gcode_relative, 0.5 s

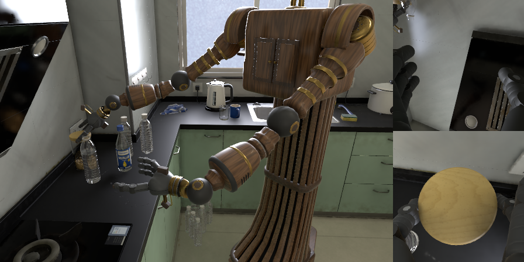R 689 -697 173, 64 -38 -67, -51 -86 0, 92, tips 0 -57 145, 23 84 143, 0 52 146, -23 87 141. L 733 -88 248, 46 -89 0, 89 46 1, 111, tips 0 65 145, 23 -64 146, 0 -64 147, -23 -63 147. Camera 1058 611 714, -60 -70 -39, -76 65 -1

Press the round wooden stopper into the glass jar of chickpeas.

T1 G91 G1 X5.3 Y-2.8 Z12.0 A-0.2 B-1.4 C0.2 S76.8
T2 G91 G1 X3.2 Y-3.1 Z-1.7 A0.2 B0.2 C0.0 S111.9
